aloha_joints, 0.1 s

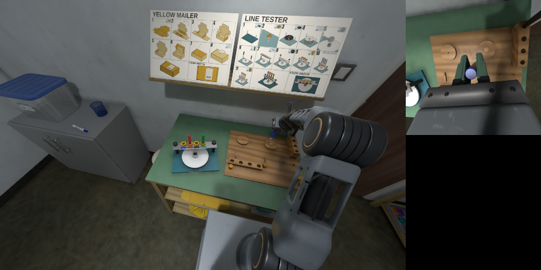R joints 12 34 95 32 18 -43, 652 -89 222, 60 5 -80, 7 -100 0, 15. Torso joints 548. Base. Camera 17 184 774, 65 15 -74, 22 -98 0
[0.202, 0.585, 1.656, 0.551, 0.319, -0.747, 0.16, 0.548, 0.000, 0.000, 0.000]

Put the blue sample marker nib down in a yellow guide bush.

[0.102, 0.508, 1.747, 0.456, 0.278, -0.595, 0.07, 0.548, 0.000, 0.000, 0.000]
